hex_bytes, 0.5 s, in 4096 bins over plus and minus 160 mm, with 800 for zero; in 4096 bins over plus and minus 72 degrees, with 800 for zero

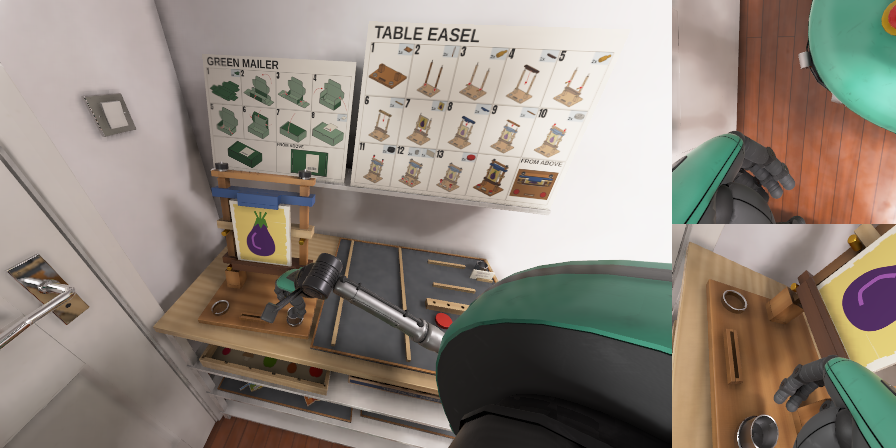R -85 498 348, 3 100 4, -70 -1 72, 46, tips 15 17 125, 24 77 126, 7 78 125, -10 40 66, -22 39 60. L -273 962 -326, 27 72 -65, 50 -67 -54, 25, tips 15 -27 124, 21 -67 126, 4 -66 125, -12 -68 122, -27 -70 109. Base. Head -36 31. Camera 1361, 3 57 82, 100 -5 0

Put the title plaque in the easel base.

5486377A77CB8008B9BF87FE8BC7E77F876B7F57F47727F58007FF7F1800800800800800800800800800BCD800800800800800800800800800800800800800800800800800800800800
